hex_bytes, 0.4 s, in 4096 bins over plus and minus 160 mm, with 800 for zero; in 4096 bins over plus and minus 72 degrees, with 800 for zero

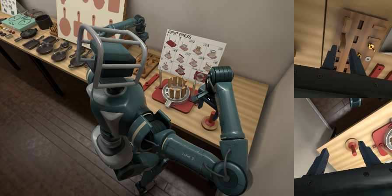R 208 603 408, 0 100 1, -60 -1 80, 69. L -101 760 1164, -1 100 0, 82 1 -57, 29. Base. Camera 896, -6 77 64, 100 8 0

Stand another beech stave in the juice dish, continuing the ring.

8008008008008008006048007FF8A88098097F2BD0800800800
